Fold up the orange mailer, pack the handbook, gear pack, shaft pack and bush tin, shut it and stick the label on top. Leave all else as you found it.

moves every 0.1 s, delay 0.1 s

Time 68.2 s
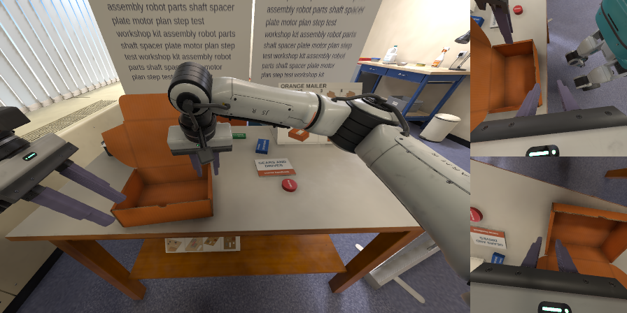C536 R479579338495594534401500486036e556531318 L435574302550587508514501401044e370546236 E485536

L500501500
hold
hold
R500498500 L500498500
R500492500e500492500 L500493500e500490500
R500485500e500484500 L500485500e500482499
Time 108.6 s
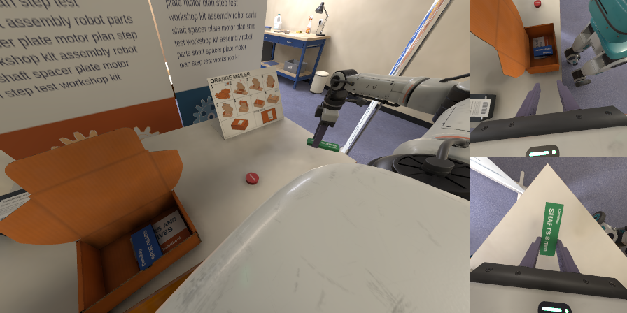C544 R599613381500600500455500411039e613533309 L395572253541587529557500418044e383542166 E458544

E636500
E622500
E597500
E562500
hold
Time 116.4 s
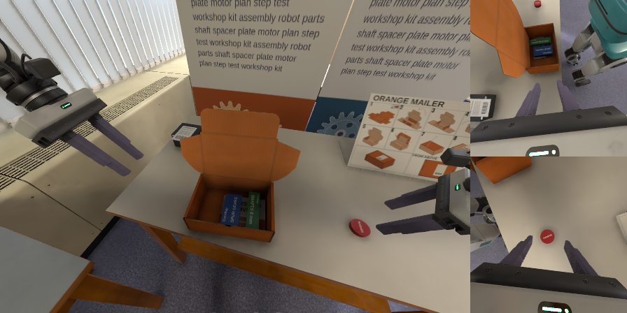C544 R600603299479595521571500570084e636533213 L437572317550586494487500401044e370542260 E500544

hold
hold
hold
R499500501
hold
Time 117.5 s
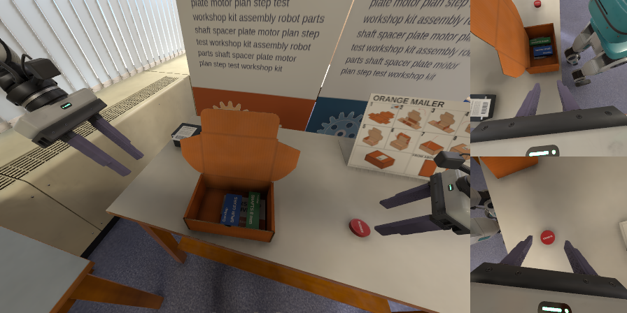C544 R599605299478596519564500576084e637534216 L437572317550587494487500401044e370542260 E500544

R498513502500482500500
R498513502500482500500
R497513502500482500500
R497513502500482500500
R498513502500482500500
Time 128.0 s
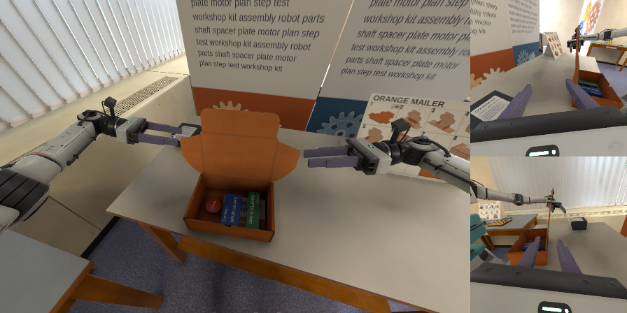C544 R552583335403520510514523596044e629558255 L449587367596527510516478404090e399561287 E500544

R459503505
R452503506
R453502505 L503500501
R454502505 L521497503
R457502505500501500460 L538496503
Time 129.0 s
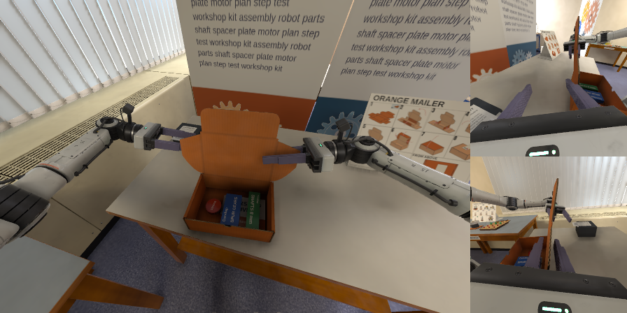C544 R521585338402520510514524596016e621565265 L463591362596526506513477403090e396568283 E500544

L510491466499513497500
L518489470499514496500
R501500504500503499500 L524489475500514496500
L530490486500509498500e511497511
R501501504 L535492498499504499500
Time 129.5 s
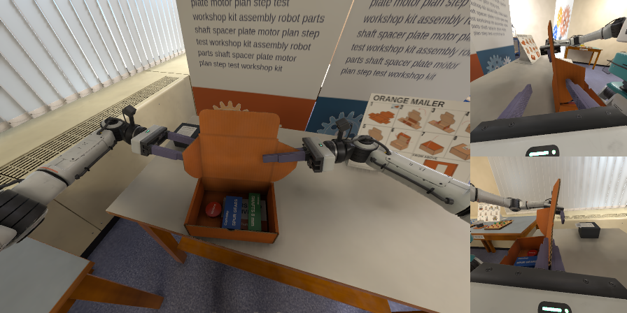C544 R521585337402519506511524597003e620565266 L470586346596521484489477403090e396569282 E500544

L536494507
R499500501 L532497512500500500460
L519498507500500500460
L506498498500499500460
L500498494500499500500
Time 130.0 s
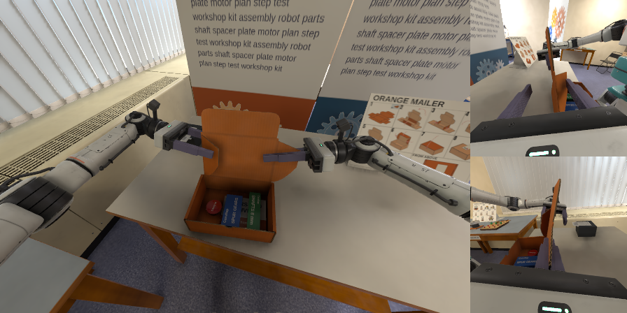C544 R521585338402520509514524596002e621565265 L485584348596520479484477404090e405568288 E500544

L498498493500500500460
L498499493500500500460
L499499493500500500460
L499499496500500500460
L499500499500499500475
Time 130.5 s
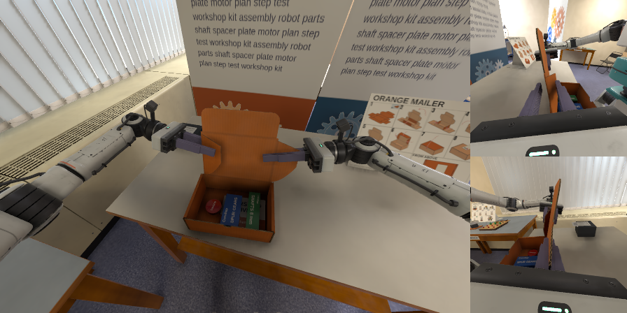C544 R521585338402520510515523596002e621565265 L485583344596521480485477404025e400569285 E500544

hold
L500500501
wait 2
R500500500500500500540
R500500500500500500540
R500500500500500500540 L500500501500499500500
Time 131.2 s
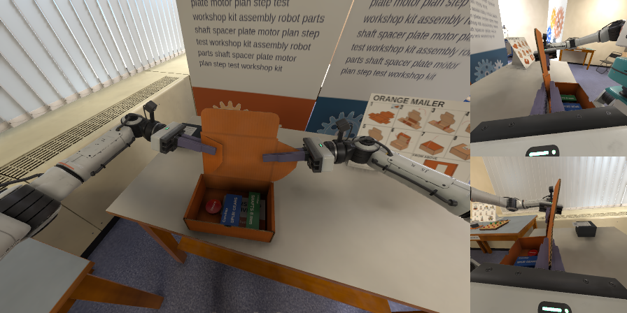C544 R521585338402520510514523596002e621565265 L485583343596520480485477404008e400569284 E500544

R501500500500500500531
R501500500 L500500501
hold
R511500499
R530499497
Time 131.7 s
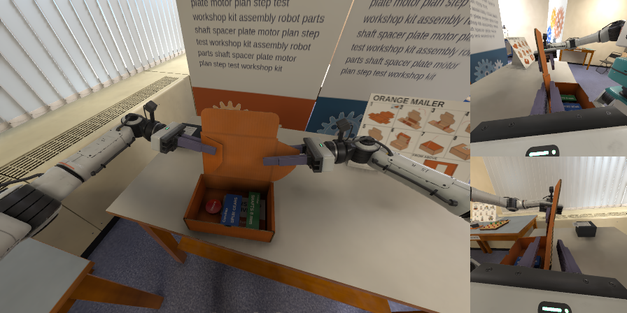C544 R521585338402520509514523596044e621565265 L485583343596520480485477404008e400569285 E500544

R544497495 L500500501500499500500
R547497495
R546498495500500500500e511488487
R547497496
R538499502500503499540
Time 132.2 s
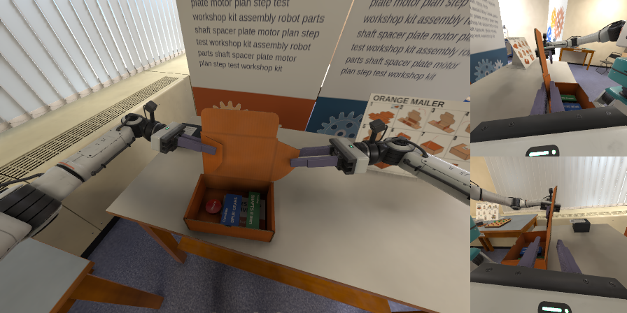C544 R543584336403520510515523596044e627560257 L485583343596520480485477404008e400569285 E500544

R522504513499508498540
R512505522499512497540
R509506525500513497540
R509506525500513497540
R510506524499513497521
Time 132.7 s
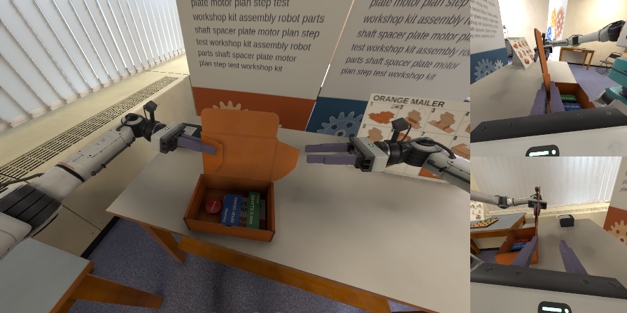C544 R556585343406524525531523592069e630557253 L485583343596520480485477404008e400569285 E500544

R497503523499510497500
R474498521500505498500
R466502513
R474515497500500500500
R483516483500497501500
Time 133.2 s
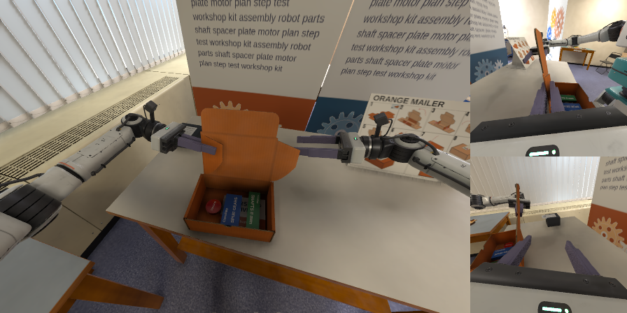C544 R549587355412528538544522587090e628559257 L485583343596520480485477404008e400569285 E500544

R486504474501493502500
R484494470501490503500
R482491470500487503500
R477490473500485503500e496500509
R471488479500485504500
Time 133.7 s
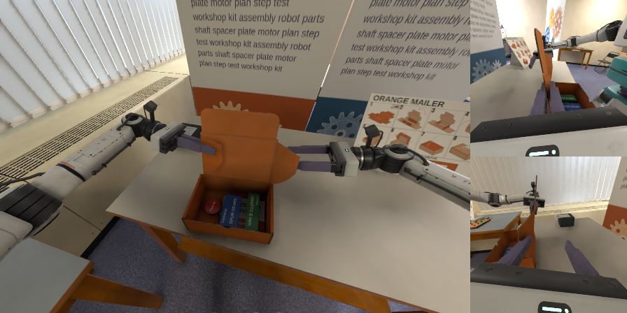C544 R540589342406524525531523592090e628561255 L485583342595520477482477404008e401569285 E500544

R467489488500488503500
R466492502500494502500
R468494513500498501500
R471496521
R478497517500500500460
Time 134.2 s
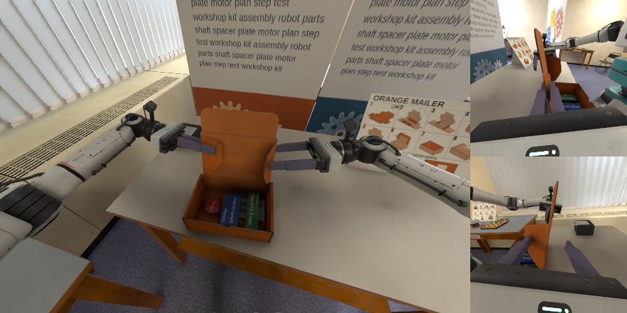C544 R524585339403520510514523596090e621564265 L484583344596520480485477404008e400569285 E500544

R489497505500501500460
R497498496500501500460
R500499493500501500460
R500499493500501500460
R499498493500500500460
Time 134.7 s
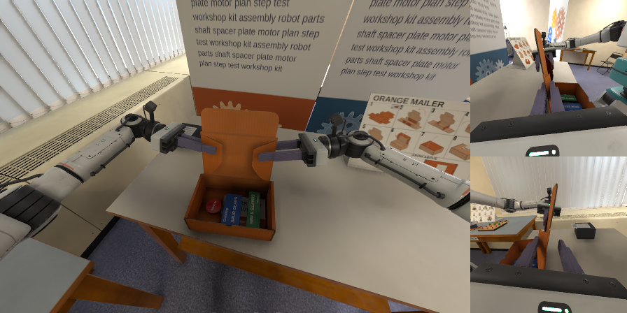C544 R517583341403520509514523596047e619565268 L485583344596520481485477404008e400569284 E500544

R500499495500500500475
hold
hold
hold
hold
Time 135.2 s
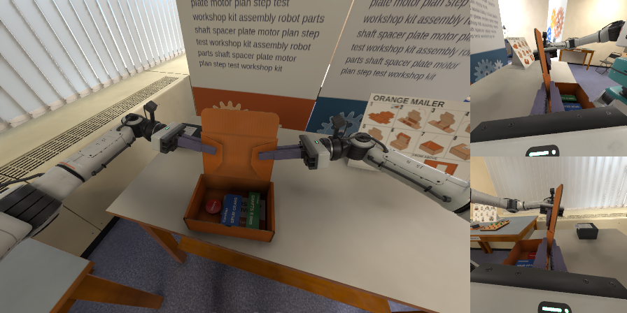C544 R517583339402520508513523596008e619565267 L485583343596520480484477404008e400569285 E500544

L500500500500499500522
hold
hold
hold
L497500501
L481500503
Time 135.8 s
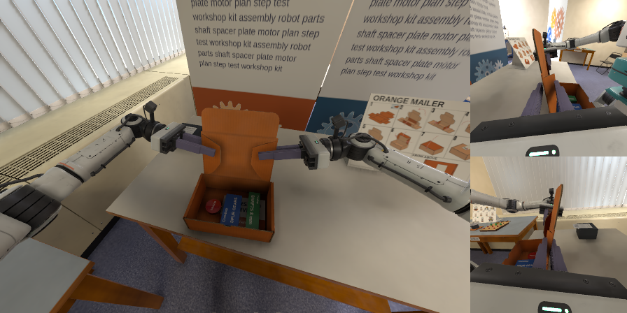C544 R517583339402520509514524596008e620565267 L485583343596520480485477404030e400569284 E500544

L463500506
R500499500 L456500506
R500499499501501499500 L459499502501500500470
R499499493508501498500 L473492489507499499500
R498498487515500498500 L487485474513498498500
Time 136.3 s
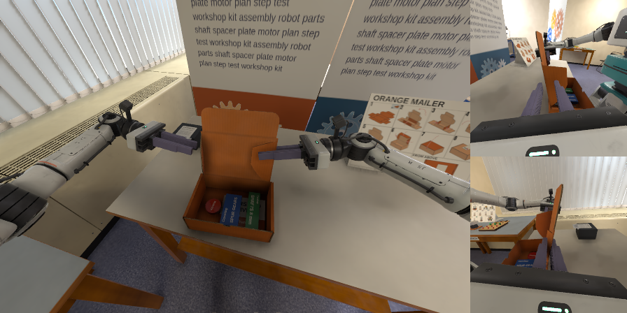C544 R517583338403520510514521597008e620564266 L466582345596520482486479403030e396566283 E500544

R498498484517500497500 L493483467515498498500
R498499484517500497500 L495483467516498498500
R498501484518500497500 L495483467516498498500
R498502484518500497500 L494483467515498497500
R498503484518500497500e508497485 L494483467515498497500
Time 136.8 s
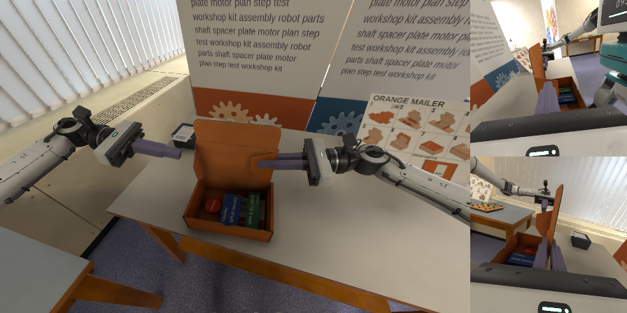C544 R516583329404520518515487598008e625564258 L462573327597521492490509401000e377567262 E500544

R497504485518499497500 L494483467516498497500
R497505485518499497500 L494483467516498497500e478474459
R498506485518499497500 L495485470514498498500
R498507485518499497500 L497491481508500499500
R498508486518499498500 L503497493
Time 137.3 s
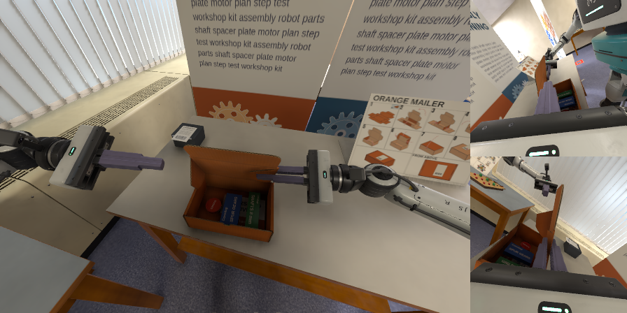C544 R515585321405519525514454588008e629565250 L459564310598518503496537407000e365554240 E500544

R498510487518499498500 L520500497
R498509488517499498500 L537502493
R499506492510499499500 L541506486
L536512481
R494501496502500500500 L526523479
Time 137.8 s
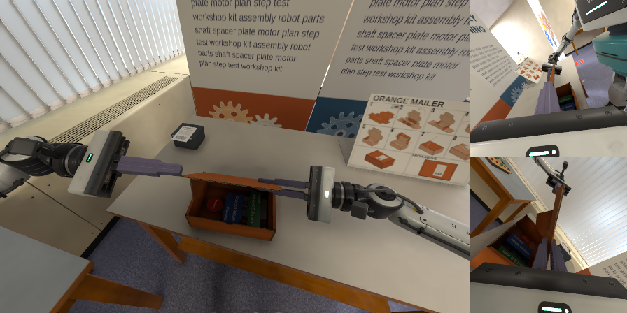C544 R516590316405516528510431572009e629568242 L472565305598518502495538408000e365557241 E500544

R487500495502501501500 L517533481
R483499493502501503500 L513539487
R482498491503501504500 L513543492499499499500
R485500493504501504500 L509545491
R493500495504500504500 L502542489
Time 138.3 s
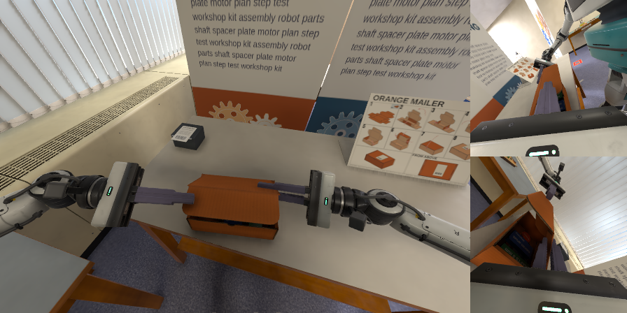C544 R515592314406517530507424564009e630568240 L476582298599517502495538407000e365560237 E500544

R495501495504499503500 L501535498e504511501
R496502494505499502500 L501527510e506514507
R496503494506499502500 L501522512
R496504494507498502500 L501519509
R496505494508498501500 L500517505
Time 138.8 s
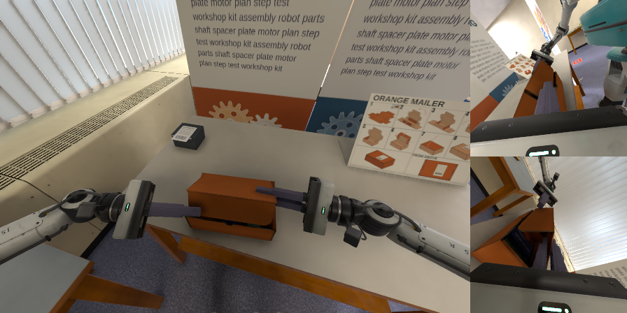C544 R514595312407513533507416554009e628572236 L478596298599516502496538407000e368567237 E500544

R496506493510498501500 L500516501
R496507493510498501500e488522485 L499513499
R496508493510498501500e486524483 L499510497
R496508493510498501500e485523484 L499507496
R496508494509498500500e486520486 L499502496499499501500
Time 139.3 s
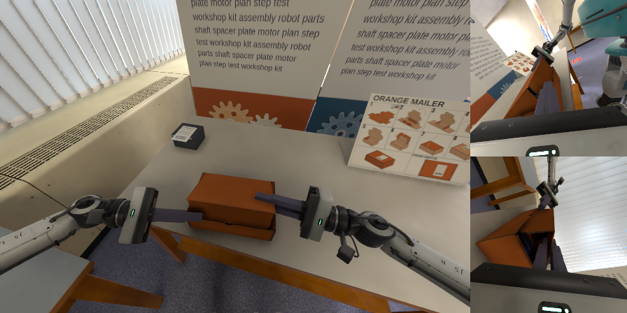C544 R514599310407509536505407536009e624580229 L477603298599517502495537407000e370571237 E500544

R497505495 L500490493494498504500
L501478490489497507500
L504473497488496509500
L509474507487496509500
L515485519487496508500
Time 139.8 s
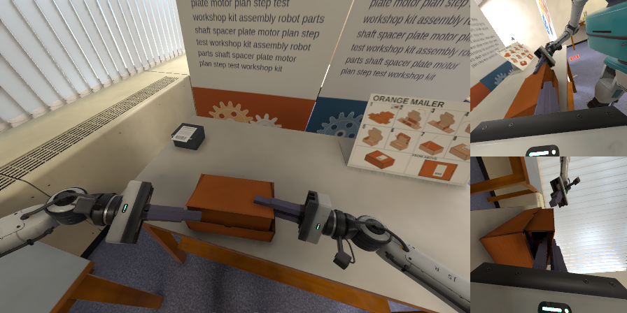C544 R513601309407508535503405531009e621585226 L479594295596529504497522402000e366560237 E500544

L519496527487496508500
L519506526488496508500
R500500500500500502511 L515511520490497506500
L508508510494498503500
R499499500e495507497
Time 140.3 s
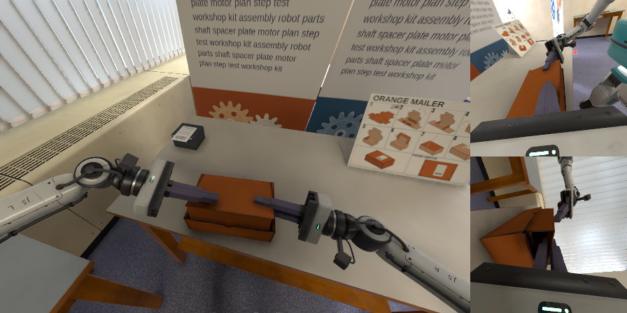C544 R513601309407508535504405531009e621585226 L488594307591542501501500400000e372566253 E500544

Re493509496
R499498501 L500501500
hold
hold
hold
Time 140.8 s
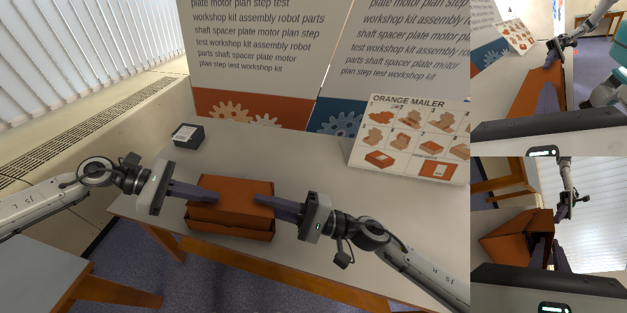C544 R513600309406507534505405531020e620587225 L488594307591542502502500400000e373566254 E500544

R500499501e497504498
R502498500e496505495
R513498496e497502485
R524498491e497500475
R529498489501499500500e495502471
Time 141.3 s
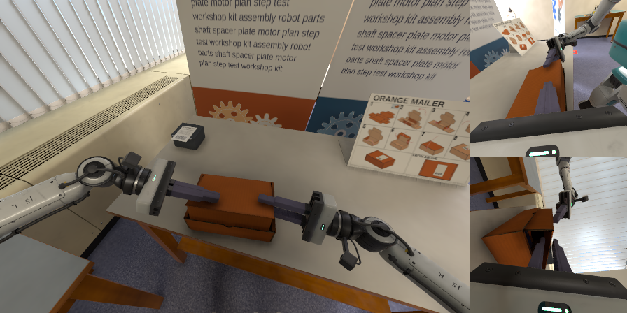C544 R517600307406507535505405531020e619588222 L488594307591542502502500400000e373566254 E500544

R530498489e492504471
R530498489500500500500e492501474
R527498490e493500478 L500502500
R516499494e495501488 L499508498
L499514497
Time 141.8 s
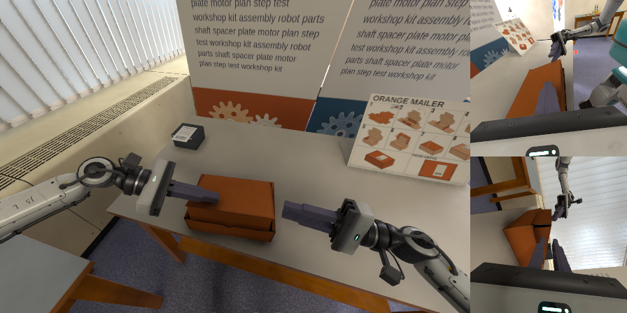C544 R532598302406507535504405530020e615588207 L488595307591542502502500400000e373566254 E500544

L499517497
L499516498
R500500500 L499514498
L500512497
L501511488
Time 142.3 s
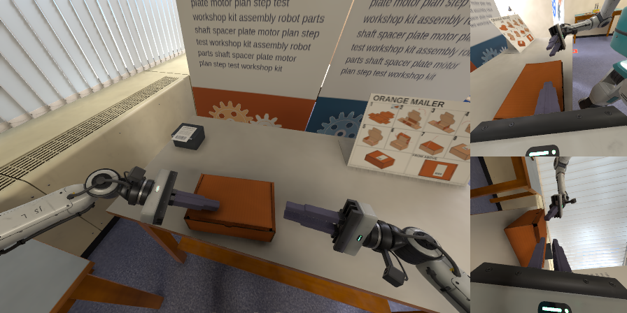C544 R533598302406506534505405530020e615589206 L487602306591542502502500400000e373568252 E500544

L501509481
L500505486
L499503496
hold
hold
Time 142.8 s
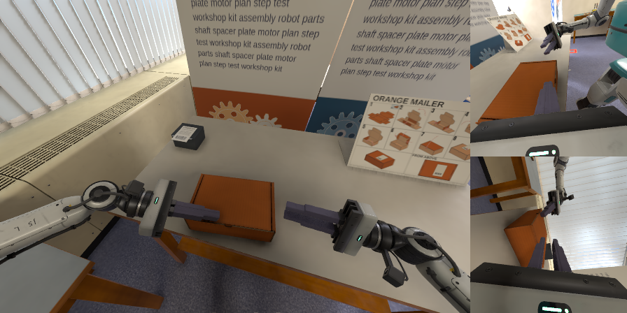C544 R533598302406506534505405530020e615589206 L488605300591541502502500400000e372568248 E500544

L500481500
L499463501499499501530
L493471510495495498500
L486490520489492494500
L483499525487490492500
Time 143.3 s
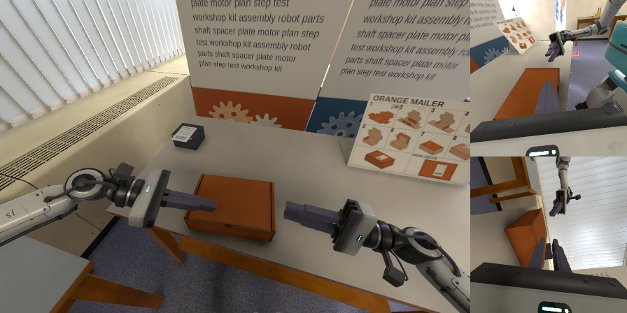C544 R533598302406506534505405530020e615589206 L485595303592540504507494400000e370564248 E500544

L484500525487489493500
L484500524487489493500
L483500524487489493500
L483501524487489493500
L484500524488489493500
